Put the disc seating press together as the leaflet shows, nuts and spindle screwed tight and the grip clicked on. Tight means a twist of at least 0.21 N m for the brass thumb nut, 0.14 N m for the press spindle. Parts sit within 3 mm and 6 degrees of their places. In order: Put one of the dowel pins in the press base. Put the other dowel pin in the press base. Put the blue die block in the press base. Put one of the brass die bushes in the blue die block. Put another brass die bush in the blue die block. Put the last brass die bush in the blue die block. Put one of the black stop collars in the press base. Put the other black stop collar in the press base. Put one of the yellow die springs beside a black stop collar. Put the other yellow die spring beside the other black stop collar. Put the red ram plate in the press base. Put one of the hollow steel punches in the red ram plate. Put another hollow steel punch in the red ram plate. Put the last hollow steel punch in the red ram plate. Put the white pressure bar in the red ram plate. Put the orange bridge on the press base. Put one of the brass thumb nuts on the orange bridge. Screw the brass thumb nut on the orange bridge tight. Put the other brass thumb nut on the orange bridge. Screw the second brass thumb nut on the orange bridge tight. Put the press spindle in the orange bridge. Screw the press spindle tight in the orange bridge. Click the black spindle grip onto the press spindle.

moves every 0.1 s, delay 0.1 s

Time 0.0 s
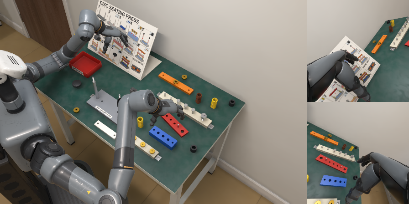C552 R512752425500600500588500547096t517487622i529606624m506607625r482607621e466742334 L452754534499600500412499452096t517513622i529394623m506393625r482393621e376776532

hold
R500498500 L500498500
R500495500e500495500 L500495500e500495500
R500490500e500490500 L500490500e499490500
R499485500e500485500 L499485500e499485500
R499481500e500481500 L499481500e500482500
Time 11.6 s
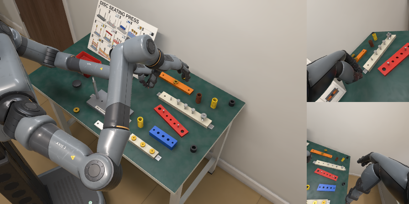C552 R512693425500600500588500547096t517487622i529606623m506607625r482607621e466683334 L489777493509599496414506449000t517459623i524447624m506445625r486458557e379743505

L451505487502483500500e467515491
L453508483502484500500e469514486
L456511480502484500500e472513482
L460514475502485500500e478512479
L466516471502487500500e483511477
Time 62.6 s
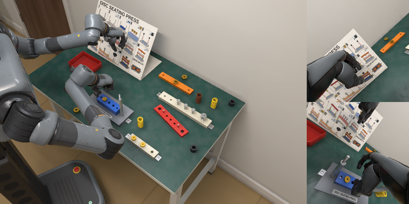C552 R442776482498600497573504568019t517522608i526571609m506544574r487540566e461730383 L455757538500600500427500431020t517472624i525435624m506435624r487460567e352741517

R518463476
R524473469
R528484464500500500500
R529495461
R530504461501500499500e498484448
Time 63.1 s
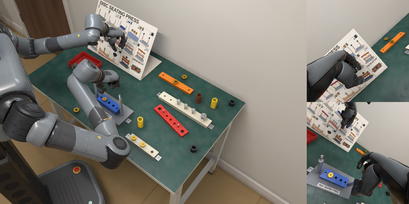C552 R454758466499600497573503568019t517522608i526571609m506544574r487540566e466721362 L455757538500600500427500431020t517472624i525435624m506435624r487460567e352741517

R529509462e495481449
R529513462
R529516463500500500500
R528519463
R527521464501500499500
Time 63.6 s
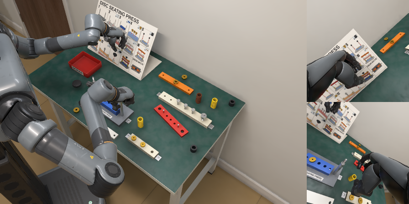C552 R469764448499600498573502569019t517522608i526571609m506544574r487540566e463713341 L455757538500600500427500431020t517472624i525435624m506435624r487460567e352741517

R526524465
R526526466e487483476
R524529469e489488482
R521532473501501500500e489496487
R516532480
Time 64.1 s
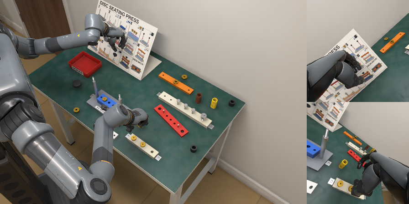C552 R484777429500600499572501569019t517522608i526571609m506544574r487540566e456705326 L455757538500600500427500431020t517472624i525435624m506435624r487460567e352741517

R511531486
R506528492500500499500
R503523496
R501516498
R500509500
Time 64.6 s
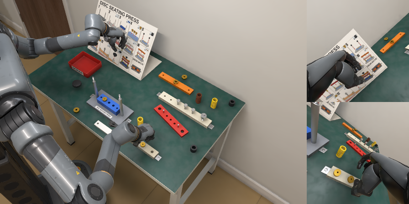C552 R489794422501600500573500569019t517522608i526571609m506544574r487540566e452711325 L455757538500600500427500431020t517472624i525435624m506435624r487460567e352741517

R500505500
R500503500
hold
hold
hold
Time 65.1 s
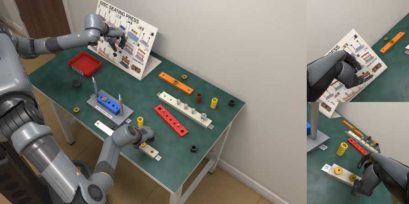C552 R489796422501600500573500569019t517522608i526571609m506544574r487540566e451712325 L455757538500600500427500431020t517472624i525435624m506435624r487460567e352741517

R500506500
R500512500501500500500
R500515500
R500514500
R499509500
R500504500
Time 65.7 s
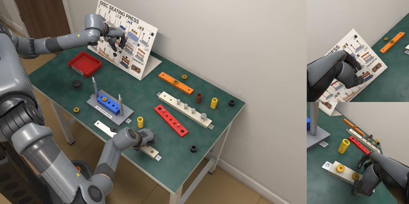C552 R489803422501600500573499569019t517522608i526571609m506544574r487540566e450716326 L455757538500600500427500431020t517472624i525435624m506435624r487460567e352741517

R500502501
hold
R500501500
hold
hold
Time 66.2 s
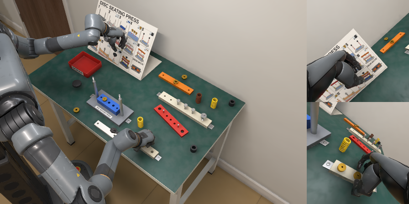C552 R489804423501600500573499569019t517522608i526571609m506544574r487540566e450717327 L455757538500600500427500431020t517472624i525435624m506435624r487460567e352741517

hold
Rt500505500i499495500
hold
Ri499495500
Rt500497500i499495500
Ri499495500
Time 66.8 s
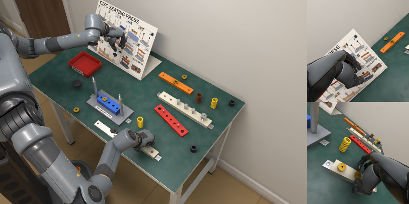C552 R489803422501600500573499569013t517526608i526565609m506544574r487540566e450717327 L455757538500600500427500431020t517472624i525435624m506435624r487460567e352741517

Ri499494500
Ri499494500
Ri499494500
Rt500502499i500498498
Rt501505499i500497497m500500498r500501498
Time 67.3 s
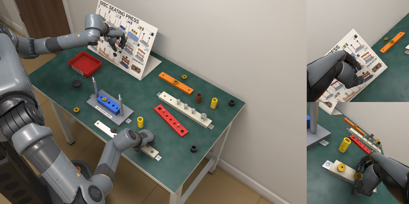C552 R489803423501600501573499569013t517522608i525558610m506544574r487540566e450717327 L455757538500600500427500431020t517472624i525435624m506435624r487460567e352741517

Rt501507498i500496496m500500497r500500497
Rt501504499i500496497m500500497r500500497
Rt500500499i500496498m500500497r500500497
Rm500500497r500500497
Rm500500497r500500497
Rm500500497r500501498
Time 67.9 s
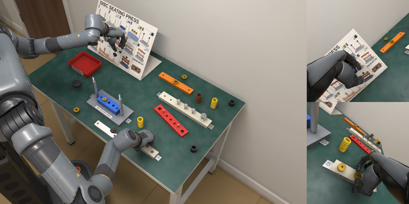C552 R489803423501600500573499569011t517525607i525560609m506544569r487540561e450717327 L455757538500600500427500431020t517472624i525435624m506435624r487460567e352741517

hold
R500496500
R500489500
R499479500e506484495
R499471501
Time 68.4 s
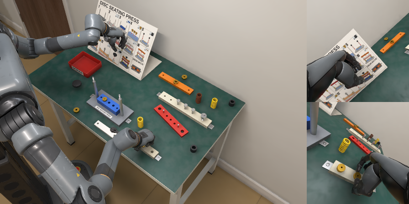C552 R489800423501600501573499569011t517525607i525559609m506544567r487541560e451714326 L455757538500600500427500431020t517472624i525435624m506435624r487460567e352741517

R497464503
R493458508
R489456515
R485457521t500502499m500500499r500501499
R481461526t500503499i500496497m500500498r500501498
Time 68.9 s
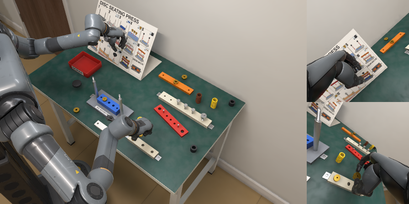C552 R486781426501600501573499568011t517525607i525559609m506544567r487541560e454705324 L455757538500600500427500431020t517472624i525435624m506435624r487460567e352741517

R478465530t500504499i499495497r500501498e515502517
R477468533i500494497m500501498
R475471534t501504498i500493497r500500499
R474474536r500500499
R473477536499499500500t501503498
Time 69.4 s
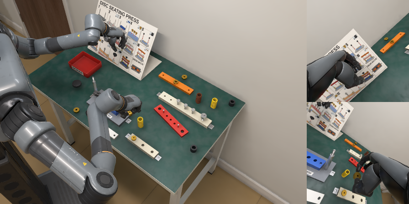C552 R473761444501600501573499568010t517527608i525560610m506545564r486543557e463710338 L455757538500600500427500431020t517472624i525435624m506435624r487460567e352741517

R472480538i499492496e517515545
R471484539e515514549
R470492539t501503497e510516552
R470501539e504518551
R473514536e498517545
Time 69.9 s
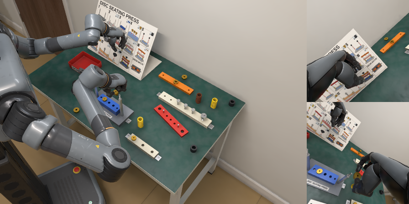C552 R457754465501600500573499569010t517527608i525560610m506545564r486543557e468719365 L455757538500600500427500431020t517472624i525435624m506435624r487460567e352741517

R477528530501500500500e492518534
R483539522e489518522
R489544515e489517512
R493545508e489515505
R496542504e490513501
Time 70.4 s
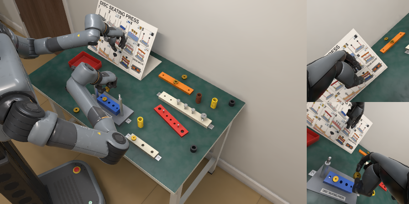C552 R447772478501600500573499569010t517527608i525560610m506545564r486543557e463728377 L455757538500600500427500431020t517472624i525435624m506435624r487460567e352741517

R498536502e491510499
R500529500e493508499
R500521500e495506499
R500514499t501502498i499494497m500500499e497504499
R500508499t501500499i500496498
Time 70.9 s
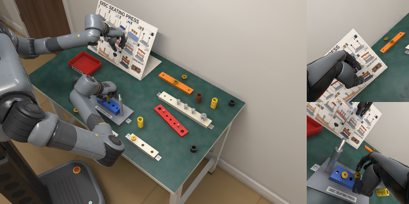C552 R446788479501600501572499569010t517527608i525560610m506545564r486543557e460732377 L455757538500600500427500431020t517472624i525435624m506435624r487460567e352741517

R500504500t501499499m500499501r500500501
R500502500m500499502
Rm500499503r500499502
hold
hold
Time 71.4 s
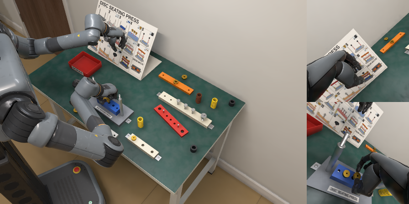C552 R446790479501600501573499569011t517525608i525559610m506544565r487542558e460732376 L455757538500600500427500431020t517472624i525435624m506435624r487460567e352741517

R500500501500501503500
R500502502500501506500
R500503501
R501503500
R500504500
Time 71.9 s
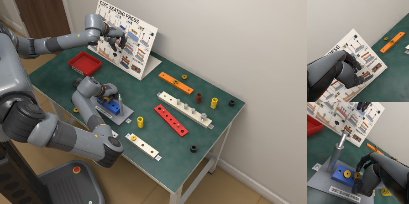C552 R446791479496600501573503568011t517525608i525559610m506544566r487542559e459732376 L455757538500600500427500431020t517472624i525435624m506435624r487460567e352741517

R499504500
R499504500
hold
R500501500
hold
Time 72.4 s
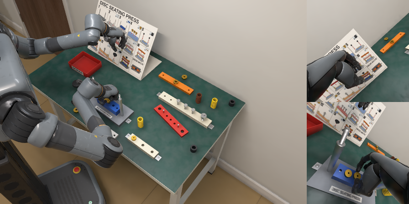C552 R446792480496600501573503568011t517525608i525559609m506544566r487542559e459733376 L455757538500600500427500431020t517472624i525435624m506435624r487460567e352741517

hold
R500503500
R501506500501499501500
R501505500
R500503499t500503499i499496499
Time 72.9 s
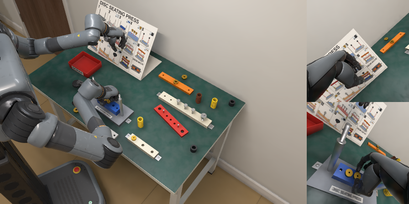C552 R446794480495600501572503569010t517525608i525559609m506544566r487542559e459734376 L455757538500600500427500431020t517472624i525435624m506435624r487460567e352741517

hold
R500502500
hold
hold
Ri500496498
Rt500500499i500499499
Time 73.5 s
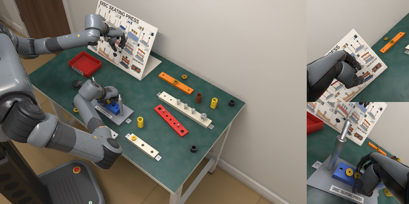C552 R446795479495600502572503569010t517526608i525560610m506544566r487542559e458734376 L455757538500600500427500431020t517472624i525435624m506435624r487460567e352741517

Rt500499500i500501500
Rt500498500
Rt500498500i500503500
Rt500497500i500503500
Rt500495500i501507500m500500501r500500501
Rt500495500i501509499m500500505r500499504
Rt501498500m500500506r500499505
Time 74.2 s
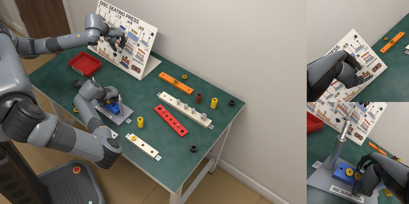C552 R446795479495600502572503569018t517521608i526566610m506544567r487542559e458734376 L455757538500600500427500431020t517472624i525435624m506435624r487460567e352741517

Rt500502500m500500506r500499505
Rt500503500i500501500r500500504
Rt500502500m500500502
Rm500500501
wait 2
Lt500501500i500498501
Lt499510502i501489503m500507496
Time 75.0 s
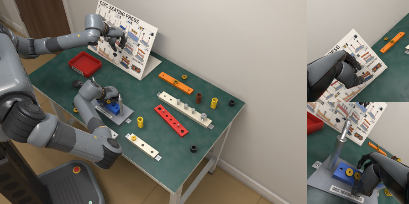C552 R446795480495600502572503569019t517522608i526571609m506544574r487541566e458734376 L455757538500600500427500431021t517472624i525434625m506435624r487460567e352741517

Lt499524502i502475503m500520477
Lt500533499i503468499m500521460
Lt501531496i503474496m500511461
Lm500501476
hold
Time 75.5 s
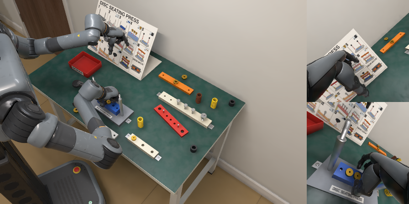C552 R446795480495600502572503569019t517522608i526571609m506544574r487541566e458734376 L455757538500600500427500431067t517510623i529397624m506456578r487460567e352741517

Lm500500497
hold
Lm500500499
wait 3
R500493500 Lt500495502i500505501
R500484500 Lt500489502i499511501
R500475499e508491500 Li499511501
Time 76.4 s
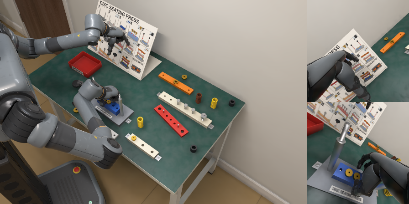C552 R446793480495600502572503569019t517522608i526571609m506544574r487541566e459734376 L455757538500600500427500431067t517511623i529399625m506456575r487460567e352741517

R501469498500499500500e511487499 Lt500489501i499511496
R503462497499497500500 Li499511491
R506456495499495499500 L500499499i500512486
R511455491500494499500 L501493496t499497496i499511488
R516456486500493499500e516474482 L502488490t500493490i499510493
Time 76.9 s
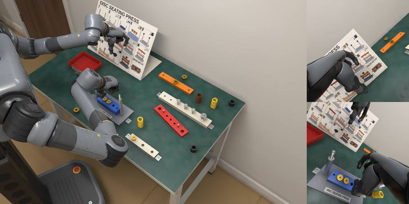C552 R448773478496600501569502573019t517522608i526571609m506544574r487541566e464727374 L455757538500600500427500431043t517497624i527421613m506456575r487460567e352741517

R522460481499493500500 L504486479500501500500t500490485i500503497
R527466478499493500500 L506488469500502500500t501490487i500504500
R531472475500493499500 L507491459500503501500t500490492i500503500
R533478472500493499500 L509494452500503501500t500501501i500502500
R536483470500493500500 L510498448500503500500t500498499i500505499m500500498r500499498
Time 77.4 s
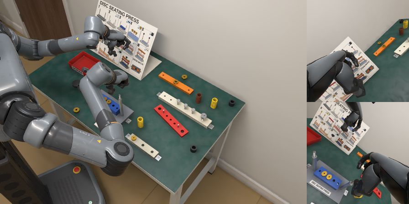C552 R464753465497600500558501582019t517522608i526571609m506544574r487541566e471710355 L459751520499600501425500434023t517482609i526429609m506456575r487460567e360743514

R537487469500492500500e495468460 L510500447500503500500t500496499i500501500m500501500r500499500
R538491469500492499500e493467464 L509502448500503500500t500499498i500499500m500501500
R539493469500493499500 L509504448500503500500t500498499m500500501r500500501e519503487
R539496469500493499500 L509506449499504500500t500498499i500499500
R538498468500493499500 L510507449499504500500t500497500
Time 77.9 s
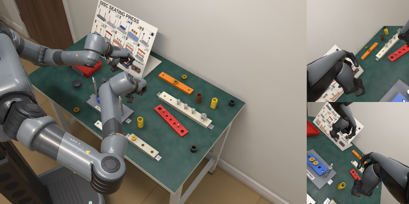C552 R485749448498600500545501589019t517522608i526571609m506544574r487541566e467693336 L465752491500600501421500439020t518480607i526429609m506457575r487459567e371745507

R538500468500493499500 L510509449499504500500
R539502468500493499500 L509510449500504500500
R538504469500494499500 L509512449500504500500
R536505471500495499500 L509515449500504500500e519500482
R532507474500495500500 L509517450499504500500e522493492
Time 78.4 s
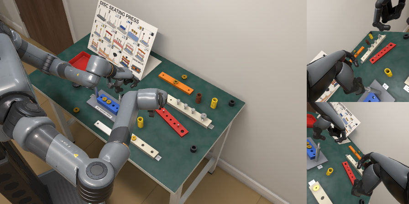C552 R506750432500600500534500594019t517522608i526571609m506544574r487541566e462684329 L471759463500600501417500444019t517478608i526429609m506456575r487459567e381746496

R528509477500496500500 L509520452499503500500e525487498
R522511483500497499500 L508525455499503500500e520491492
R515513488500498499500 L507531459499504500500e513498483
R508511493 L506536464499504500500
R504508496 L505540470499503500500
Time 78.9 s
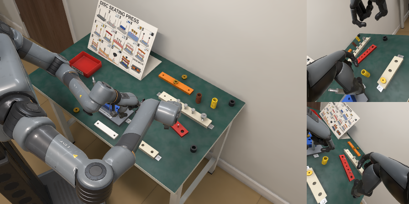C552 R517755423500600500529499596019t517522608i526571609m506544574r487541566e462685328 L475772442499600501414500449019t517478608i526429609m506456575r487459567e390743492

R501505499 L503541479499502500500
R500503500 L502538487499502500500
L501533494
L500527497500501499500e498501499
L500519499
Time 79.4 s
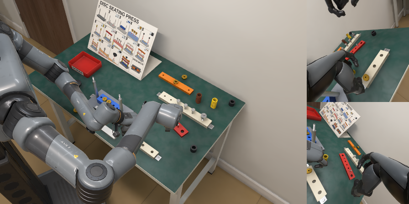C552 R517757423501600500529500596019t517522608i526571609m506544574r487541566e462686329 L477791433499600501412500452019t517478608i526429609m506456575r487459567e390745484

L500512501
L500506500499500500500
L500503500
hold
hold
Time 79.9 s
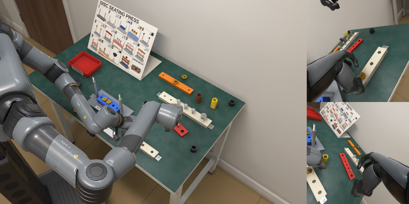C552 R517757423501600500529500596019t517522608i526571609m506544574r487541566e462686329 L477796433500600501412500453019t517478608i526429609m506456575r487459567e390745484

hold
L500506501
L500512502
L499514501
L499513500
L500509500
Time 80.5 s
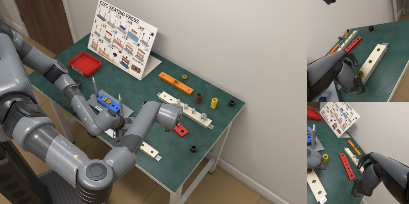C552 R517757423501600500529500596019t517522608i526571609m506544574r487541566e462686329 L477802433500600501412500453019t517478608i526429609m506456575r487459567e389746483

L500504500
L500502500
hold
hold
L500500500
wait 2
Lt500498500i500503500
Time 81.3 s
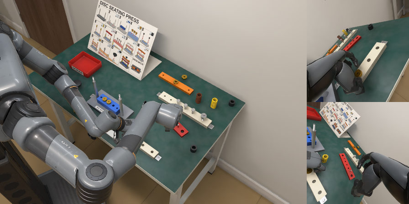C552 R517757423501600500529500596019t517522608i526571609m506544574r487541566e462686329 L477803433500600501412500453019t517478608i526429609m506456575r487459567e389746483

Lt500496500i500505500
hold
Lt500497500i500505500
Lt500498500i500505500
Lt500498500i500505500
Lt500497500i500505500
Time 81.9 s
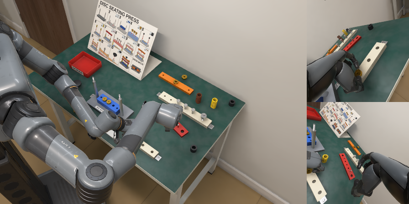C552 R517757423501600500529500596019t517522608i526571609m506544574r487541566e462686329 L477803433500600501412500453011t518474608i525437609m506456575r487459567e389746483

Lt500500499i500501499
Lt500498498i500503498m500500498r500500498
Lm500500497r500500497
Lt501496499i500504499m500500497r500500497
Lm500500497r500500497
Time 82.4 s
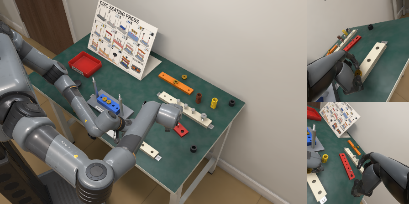C552 R517757423501600500529500596019t517522608i526571609m506544574r487541566e462686329 L477803433500600501412500453009t517472607i525438609m506456573r487459564e389746483

Li499505498m500500497r500500497
Lt500496498i499506497m500500497r500500497
hold
L500500501t500495498i499507496m500500497r500499498
L500494501
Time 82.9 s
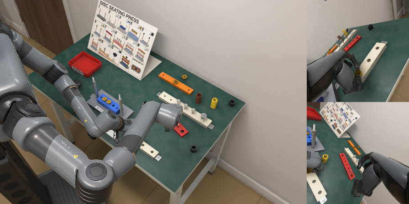C552 R517757423501600500529500596019t517522608i526571609m506544574r487541566e462686329 L477803433500600501412500453008t517472607i525438609m506456568r487459560e389746483

L500486501i500507497m500500497r500499498
L500476500t501498499i500504498r500499498
L499468501m500499499e504496507
L497461503r500500501e505496509
L495456505m500500501e503496509
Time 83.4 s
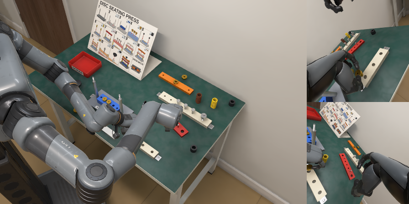C552 R517757423500600500529500596019t517522608i526571609m506544574r487541566e462686329 L477789434500600500412500453009t517472608i525438609m506456565r487458558e390745486

L492454510t501497499i500505498e501497510
L488454514m500500499r500500499e499497512
L484458519t501496498i500506497
L480461523t501495498m500499498r500499498
L476467528501499501500t501494497i500507496
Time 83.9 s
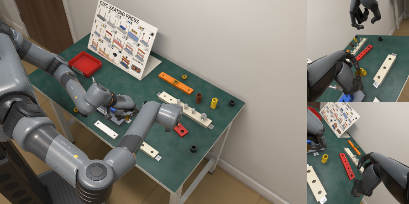C552 R517757423500600500529500596019t517522608i526571609m506544574r487541566e462686329 L470768441500600500412500453009t517472608i525439609m506456565r487458558e389744492

L474471531501497501500
L473478535500495500500e481501521
L473484538500494500500
L475494540500493501500
L478505541500493501500
